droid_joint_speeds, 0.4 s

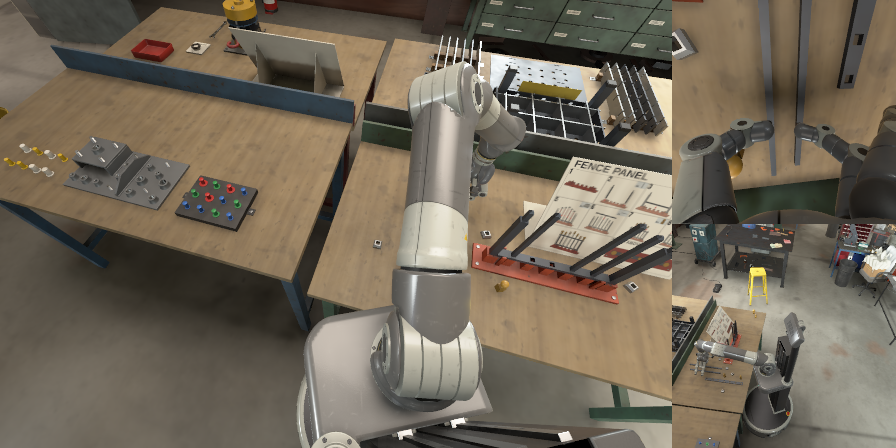R joints 13 63 -39 84 36 64 -150, 563 -367 64, 5 10 -99, 49 86 11, 24, tips 0 -25 158, 30 125 157, 0 23 160, -30 124 157. Torso joints 793. Base. Head -10 58. Camera 8 144 888, 52 -9 -85, -17 -98 0

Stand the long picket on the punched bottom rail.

[0.04, 0.16, 0.00, -0.19, -0.09, -0.03, 0.02, 0.84, 0.000, 0.000, 0.000, 0.000, 0.000, 0.000, 0.000, 0.000, 0.000, 0.000, 0.000, 0.000, 0.000, 0.000, 0.000, 0.000, 0.00, 0.00]
